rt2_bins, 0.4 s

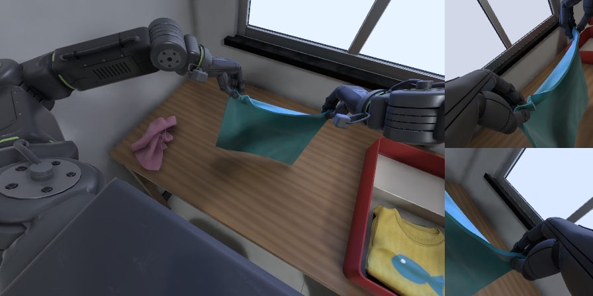R 523 -18 272, 19 18 -97, 87 43 25, 0, tips 12 38 102, 18 48 105, 3 45 105, -11 42 102, -23 43 92. L 474 206 275, 8 -31 -95, -91 37 -20, 0, tips 15 -36 102, 18 -50 106, 4 -48 104, -11 -43 102, -24 -44 92. Base. Head 30 56. Camera 115 37 616, 48 28 -83, 50 -87 0

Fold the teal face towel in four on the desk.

0 106 107 160 128 135 107 255 128 128 128 128 128 128 128 128 128 128 128 128 128 128 128 137 122 160 125 140 127 255 128 128 128 128 128 128 128 129 128 128 129 128 128 128 128 128 128 128 128 128
